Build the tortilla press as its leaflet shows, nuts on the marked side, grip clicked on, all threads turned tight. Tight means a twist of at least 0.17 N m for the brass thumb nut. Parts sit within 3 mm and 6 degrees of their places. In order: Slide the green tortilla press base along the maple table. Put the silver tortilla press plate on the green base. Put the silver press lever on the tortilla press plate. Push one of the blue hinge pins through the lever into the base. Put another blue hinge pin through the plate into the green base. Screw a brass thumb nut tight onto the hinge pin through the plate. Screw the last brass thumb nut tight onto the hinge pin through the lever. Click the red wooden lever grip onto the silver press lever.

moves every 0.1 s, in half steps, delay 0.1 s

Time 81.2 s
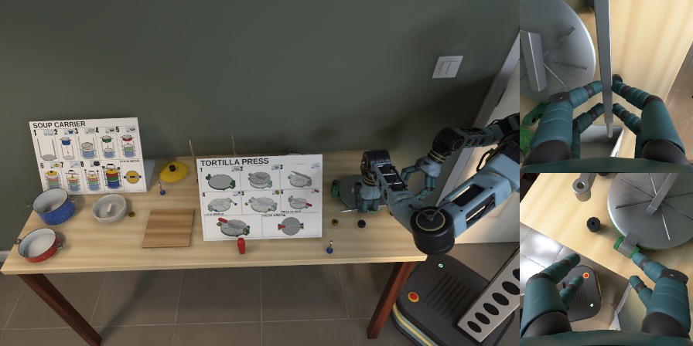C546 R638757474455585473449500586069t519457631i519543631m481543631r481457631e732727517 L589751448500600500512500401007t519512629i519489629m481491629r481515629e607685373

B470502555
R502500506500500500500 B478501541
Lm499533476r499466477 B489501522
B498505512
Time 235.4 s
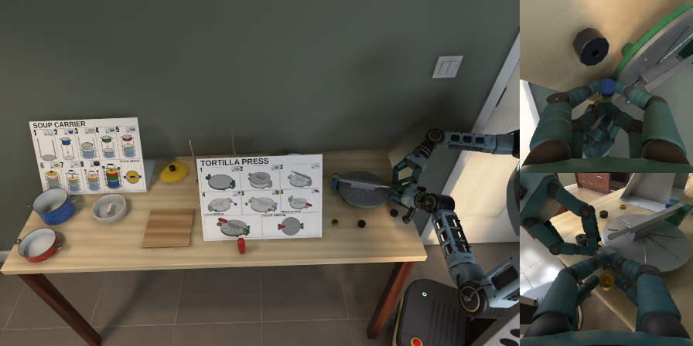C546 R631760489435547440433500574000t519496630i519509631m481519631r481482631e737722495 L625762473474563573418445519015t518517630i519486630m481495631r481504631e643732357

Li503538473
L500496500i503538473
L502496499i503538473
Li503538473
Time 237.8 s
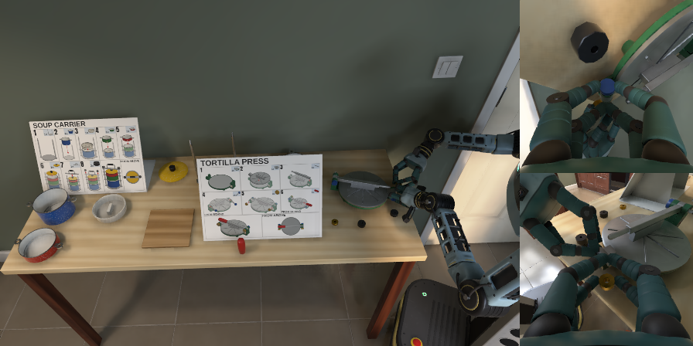C546 R631760489435547440433500574000t519496630i519509630m481519631r481482631e737722495 L625762474474563573418445519015t518517630i519486630m481495631r481504631e643732358

L502498501i502538473
L503498503i502538473
Li502538473
L502498501i502538473
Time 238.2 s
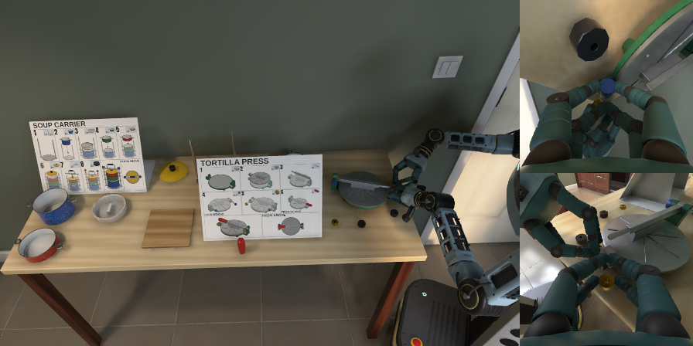C546 R631760489435547440433500574000t519496630i519509630m481519631r481482631e737722495 L625762475474563573418445519015t518517630i519486630m481495631r481504631e643732358

L502498501i502538473
L502498501i502538473
L502498501i502538473
Li502538473
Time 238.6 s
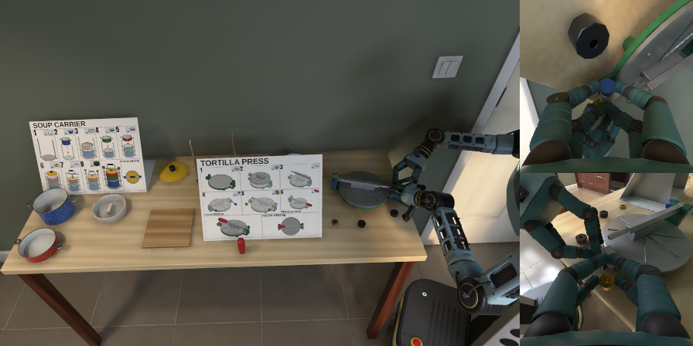C546 R631760489435547440433500574000t519496630i519509630m481519631r481482631e737722495 L625762476474563573418445519015t518517630i519486630m481495631r481504631e643732359

Li502538473
Li502538473
Li502538473
Li502538473
Li502538473
Li502538473
Li502538473
Li502538473
R502500499502498501500 Li502538473
R502500499507496504500 Li502538473
R500498500518490512500 Li502538473
R500498500531482520500 Li502538473
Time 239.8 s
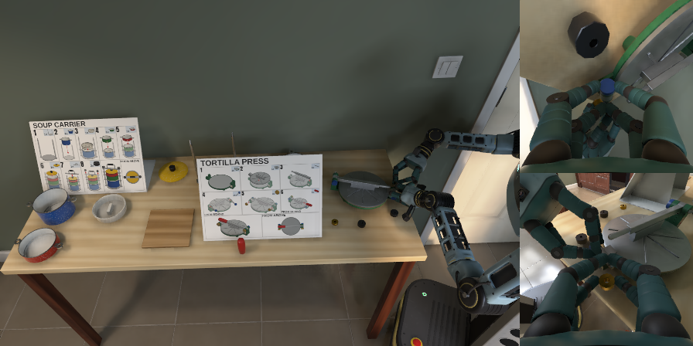C546 R631761489435547440432498573000t519496630i519509630m481519631r481482631e737722495 L625762476474563573418445519015t518517630i519486630m481495631r481504631e643732359

R501498502546472529500 Li502538473
R503498503558464538500 Li502538473
R501496504566460542500 Li502538473
R501496504569456545500 Li502538473
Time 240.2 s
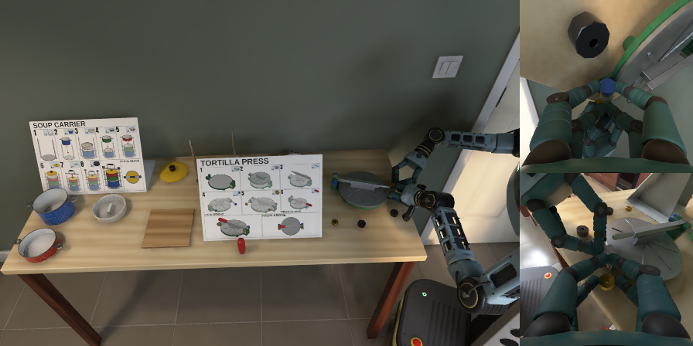C546 R631761490436550443425475561000t519496630i519509630m481519631r481482631e738721496 L625762476474563573418445519015t518517630i519486630m481495631r481504631e643732359

R501496504569454545500 Li502538473
R501496504571452544500 Li502538473
R501498504570450543500 Li502538473
R501498504570450543500 Li502538473
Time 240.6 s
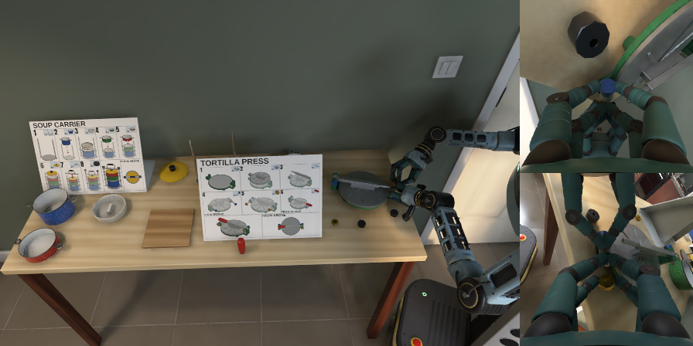C546 R631760491436555447425439526000t519496630i519509630m481519631r481482631e739720498 L625762476474563573418445519015t518517630i519486630m481495631r481504631e643732359

R501496504570448541500 Li502538473
R501496504570446541500 Li502538473
R501496504569446539500 Li502538473
R501496504569444537500 Li502538473
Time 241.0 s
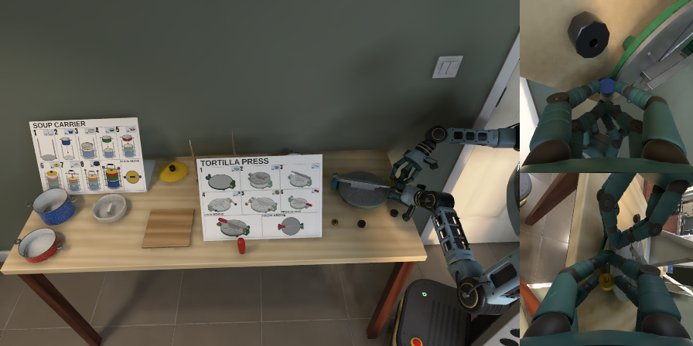C546 R631760491437561451441422480000t519496630i519509630m481519631r481482631e739718501 L625762476474563573418445519015t518517630i519486630m481495631r481504631e643732359

R503498503569444537500 Li502538473
R503498503568442535500 Li502538473
R501498504568442535500 Li502538473
R501496502567440533500 Li502538473
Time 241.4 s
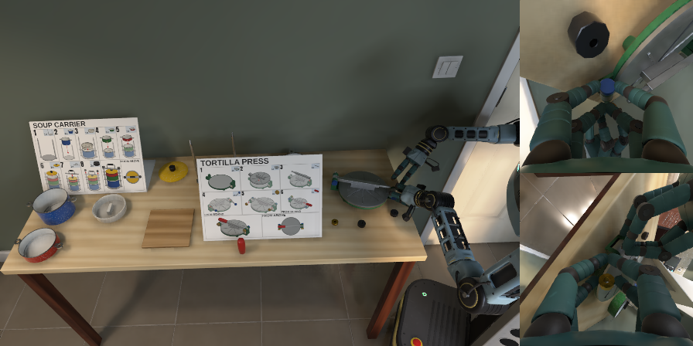C546 R631760492439565456469429437000t519496630i519509630m481519631r481482631e740715504 L625762476474563573418445519015t518517630i519486630m481495631r481504631e643732359

R501496504567440531500 Li502538473
R501496504567438531500 Li502538473
R501498504564438530500 Li502538473
R501498504564436530500 Li502538473
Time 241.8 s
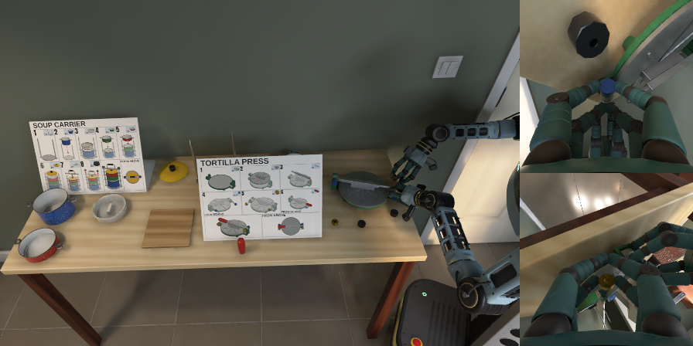C546 R631760493440570461506455411000t519496630i519509630m481519631r481482631e739712508 L625762476474563573418445519015t518517630i519486630m481495631r481504631e643732359

R501496502564436528500 Li502538473
R501496504565434525500 Li502538473
R503498503565434525500e490478524 Li502538473
R501498504565432523500 Li502538473
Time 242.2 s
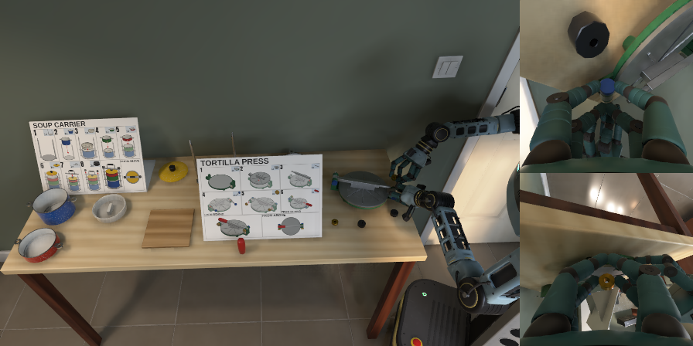C546 R631760494442574465542491410000t519496630i519509630m481519631r481482631e738708513 L625762476474563573418445519015t518517630i519486630m481495631r481504631e643732359

R501496504562432522500 Li502538473
R501496504562430522500 Li501538473
R501496504559432519500 Lt500475488i501538473
R503498503555436518500 Li501538473
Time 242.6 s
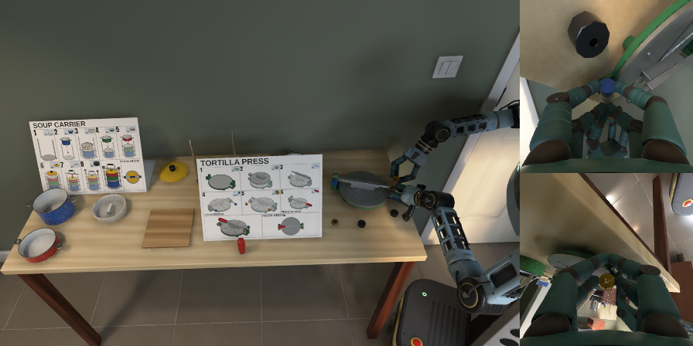C546 R631760495444578471571526434000t519496630i519509630m481519631r481482631e737704517 L625762476474563573418445519015t518517630i519486630m481495631r481504631e643732359

R502498501546448514500 Li501538473
R502498501534462511500 Li501538473
R502498499523474506500 Li501538473
Li501538473
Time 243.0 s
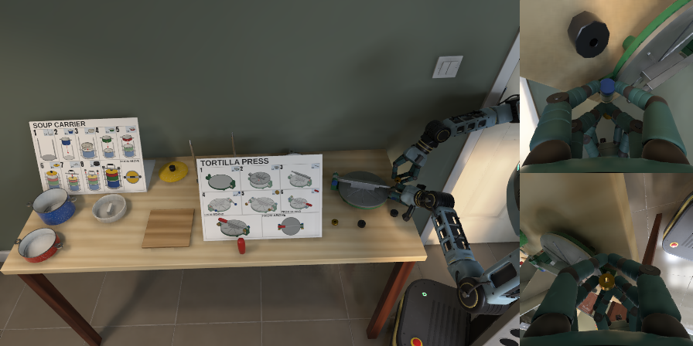C546 R631760496446580475583546469000t519496630i519509630m481519631r481482631e735701520 L625762476474563573418445519015t518517630i519486630m481495631r481504631e643732359

Li501538473
Li501538473
Li501538473
Li501538473
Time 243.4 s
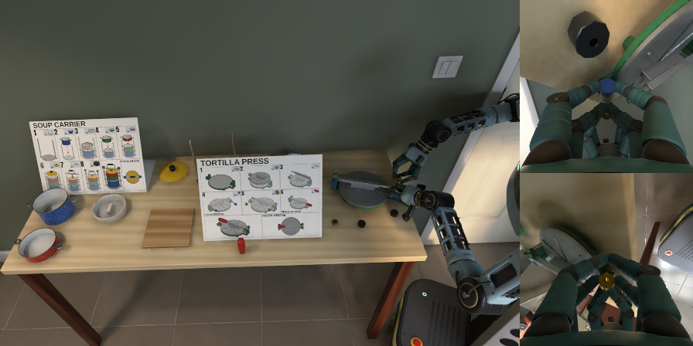C546 R631760496447581476584548476000t519496630i519509630m481519631r481482631e734700521 L625762476474563573418445519015t518517630i519486630m481495631r481504631e643732359

Li501538473
Li501538473
Li501538473
Li501538473
Li501538473
Li501538473
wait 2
R499502496502500501500
R495506497
R489516497504498501500
R484522496504498501500
R484524494505498503500
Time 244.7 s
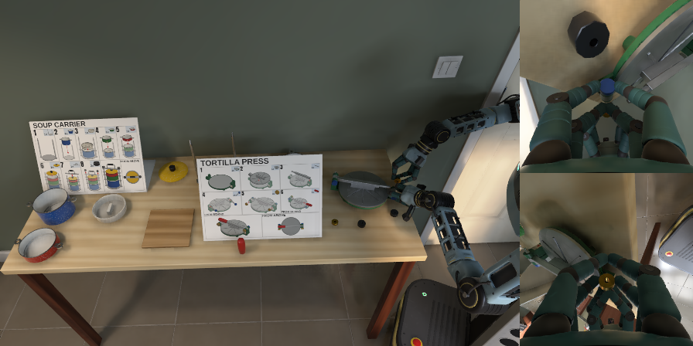C546 R630761496446581477584549477000t519496630i519509630m481519631r481482631e734701520 L625762476474563573418445519015t518517630i519486630m481495631r481504631e643732359

R486524494
R490516493
R492510494
hold
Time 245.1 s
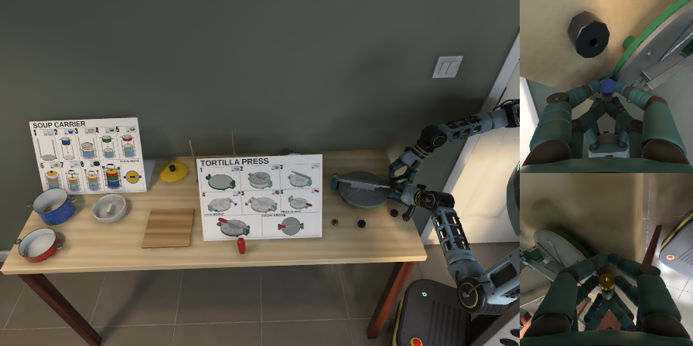C546 R628765495446581478584550479000t519496630i519509630m481519631r481482631e732705518 L625762476474563573418445519015t518517630i519486630m481495631r481504631e643732359

R499500496
hold
R501498496
R501498496
R501498496
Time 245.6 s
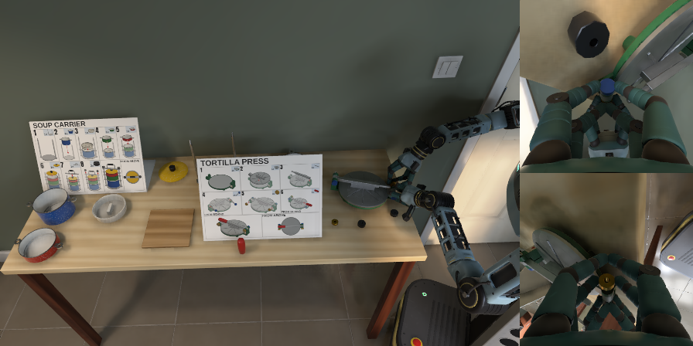C546 R627765495446581478584550479000t519496630i519509630m481519631r481482631e731706518 L625762476474563573418445519015t518517630i519486630m481495631r481504631e643732359

R501498496
R503498495
R503500495
R501500496
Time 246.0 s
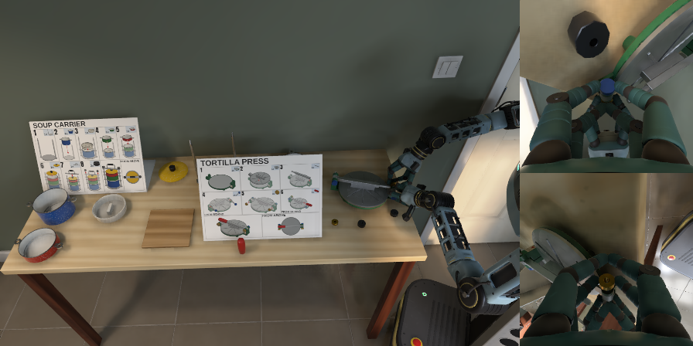C546 R627765495446581478584550479000t519496630i519509630m481519631r481482631e731706518 L625762476474563573418445519015t518517630i519486630m481495631r481504631e643732359

hold
R499498496
R499498496
R500498494
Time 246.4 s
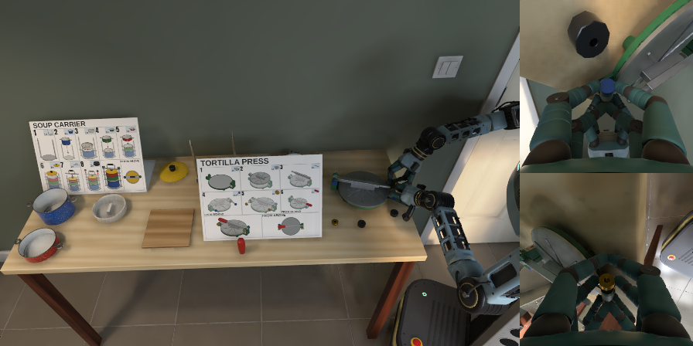C546 R627765494446581478584550479000t519496630i519509630m481519631r481482631e731707518 L625762476474563573418445519015t518517630i519486630m481495631r481504631e643732359

R500498492e498510492
R499498488
R499498488
hold
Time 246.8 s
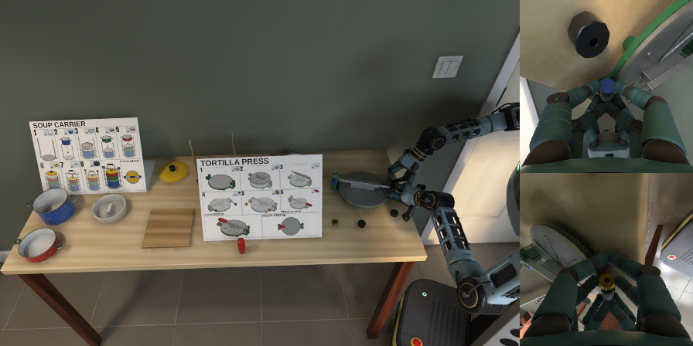C546 R626765493446581478584550479000t519496630i519509630m481519631r481482631e731708517 L625762476474563573418445519015t518517630i519486630m481495631r481504631e643732359

hold
R501500496r500505498
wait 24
Rt499500500i500499499m500496499r500504499
Rt500491501i500506501m500499500r500500499
Rt500483501i500513501m500502500r500497500
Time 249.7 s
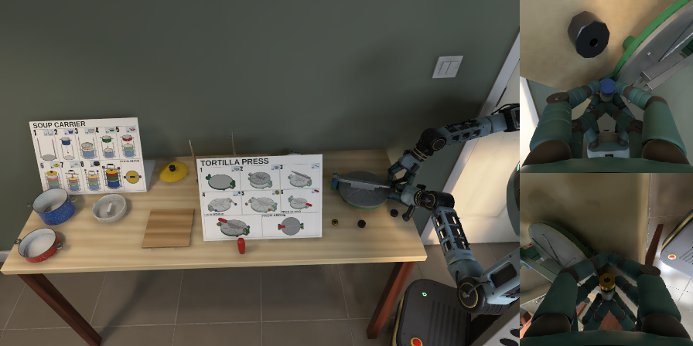C546 R626766493446581478584550479000t519495630i519509630m481519631r481482631e731708516 L625762476474563573418445519015t518517630i519486630m481495631r481504631e643732359

Rt500482500i500514500m500503500r500496500
Rt500488500i500510500r500496500
Ri500508500r500498500
Rt500499500i500507501
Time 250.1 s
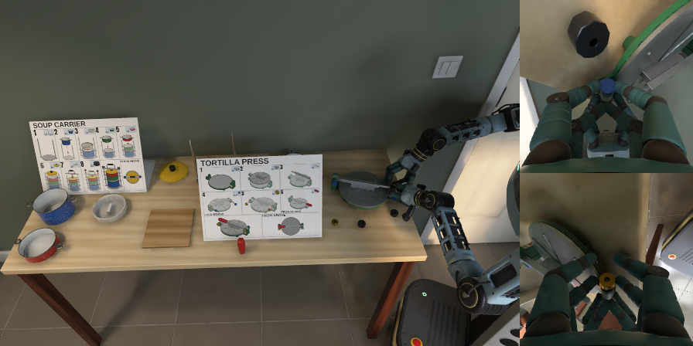C546 R626765492446581478584551479024t519478631i519518630m481521631r481479631e731708516 L625762476474563573418445519015t518517630i519486630m481495631r481504631e643732359

Ri500507501
Rt500501500i500508502
hold
R501500498502500499500
R501500498504502499500i500508502
R503500497508504498500i500509503
R503498497512506497500i500509503
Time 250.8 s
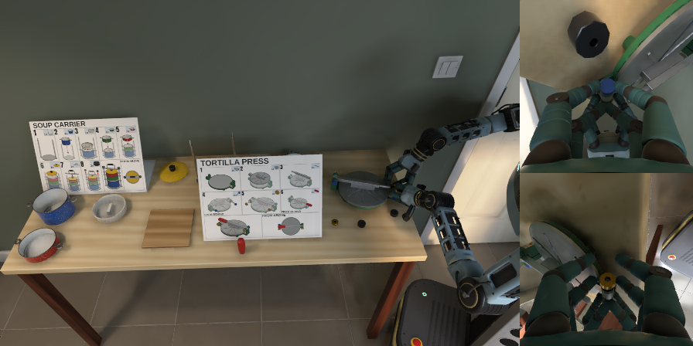C546 R626765492446581479584551479026t519478631i519520630m481522631r481478631e731708516 L625762476474563573418445519015t518517630i519486630m481495631r481504631e643732359

R505496496515508496500i500509503
R507492496517510495500i500509502
R512484497517512495500
R518472497513510496500i500507501
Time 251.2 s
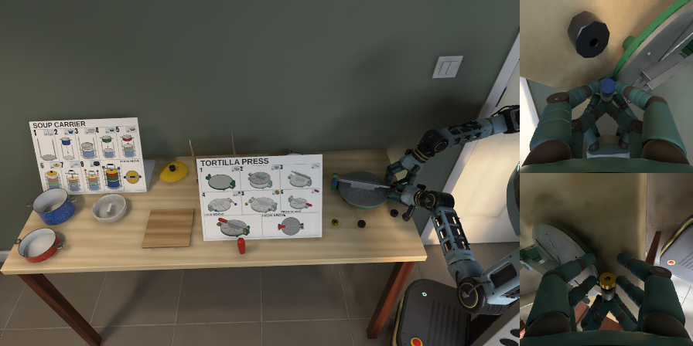C546 R627765492447583487584550480029t519478631i519523632m481522631r481478631e730710515 L625762476474563573418445519015t518517630i519486630m481495631r481504631e643732359

R526462505508512498500i500501500
R535456515499514498500i500496499
R547456534487528499500i500494498
R556458557475544501500i500495499e562430522 Lt501475488i500539472
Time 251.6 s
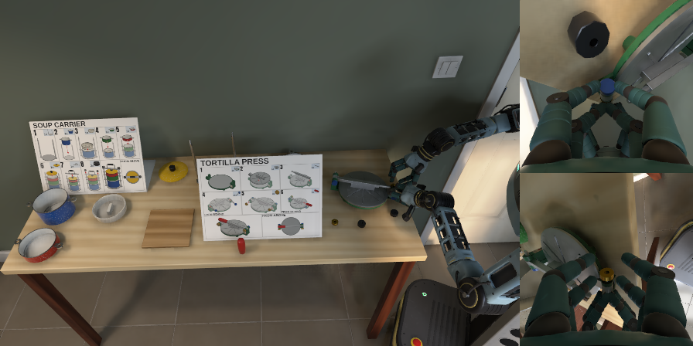C546 R630760493447585495583550477034t519478631i519528632m481522631r481478631e733708516 L625762476474563573418445519015t518517630i519486630m481495631r481504631e643732359

R562462578465564502500e574424512
R563464592455580502500i500498500e581438492
R559466598449592502500e578468468
R551468600443598504500e568502447 L500498500
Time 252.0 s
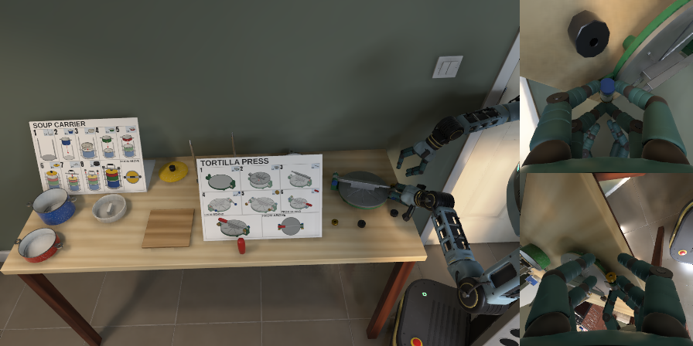C546 R639754504446584496572544446029t519478631i519523631m481522631r481478631e744697519 L625762476474563573418445519015t519517630i519486630m481495631r481504631e643732359

R539468593441600504500
R528470584441600506500
R513472567441598506500
R500474550440598509500
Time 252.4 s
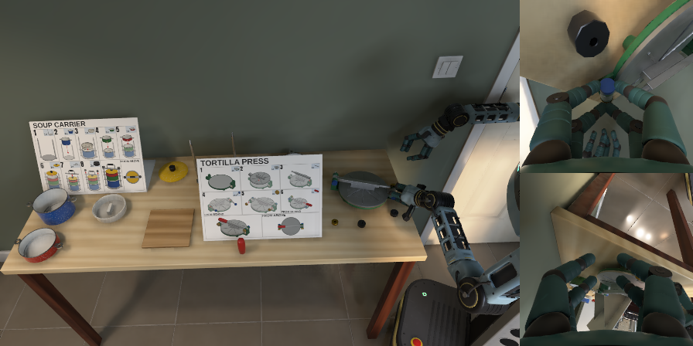C546 R646749519443582500531521407028t519478631i519522631m481522631r481478631e753698511 L625762476474563573418445519015t519517630i519486630m481495631r481504631e643732359

R487480529438598509500
R477484508437598512500
R468492484437596512500e464572452
R461500465435594512500e456580440
